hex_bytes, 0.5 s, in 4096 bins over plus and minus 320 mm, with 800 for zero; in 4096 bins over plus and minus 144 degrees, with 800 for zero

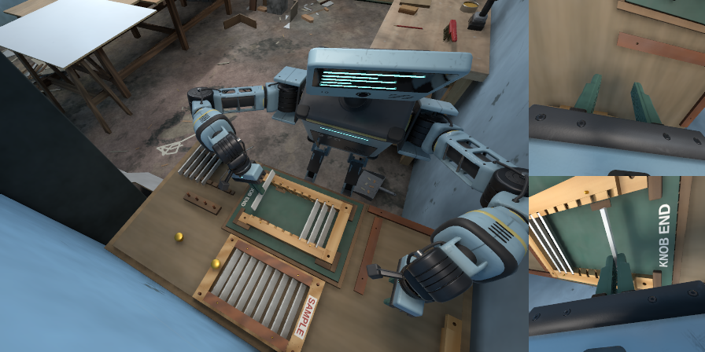R -59 713 414, 39 91 -17, -81 42 42, 4. L 279 669 85, 0 100 -1, 47 0 88, 45. Base. Camera 1675, -5 83 55, 100 6 0

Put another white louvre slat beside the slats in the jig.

85F5A39928AF7F17FFFFF800800800800800800967800800800
